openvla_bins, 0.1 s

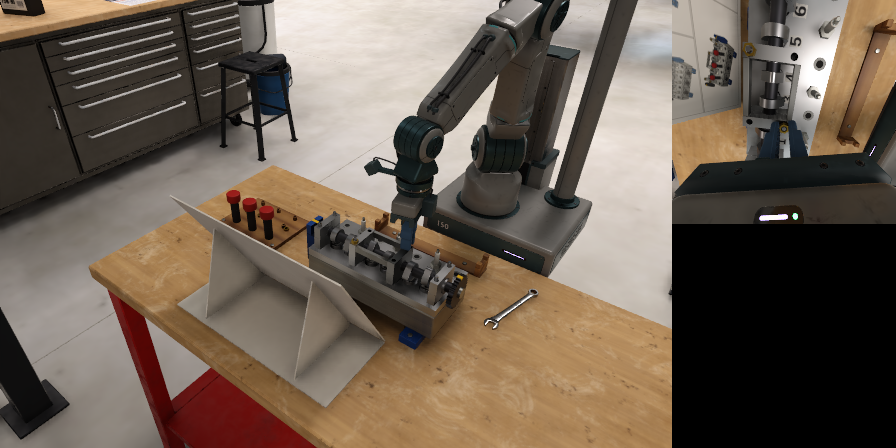R 145 34 1005, 0 82 58, 43 -52 74, 12. Base. Camera 783, 0 -81 -58

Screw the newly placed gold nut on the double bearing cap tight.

128 128 128 128 164 154 0 128 128 128
